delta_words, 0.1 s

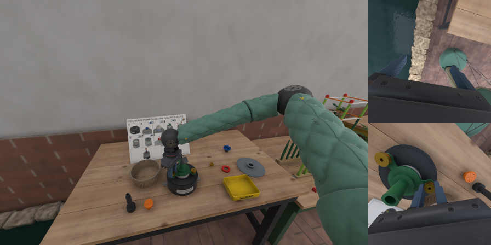R -56 522 481, 0 100 0, -52 0 -85, 24. L -631 299 105, 0 100 0, 98 0 21, 110. Base. Camera 641, 0 44 90, 100 0 0

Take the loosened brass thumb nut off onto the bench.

R right 1 up 11 tipaway 0 close 24 L right 0 tipaway 0 B500500500
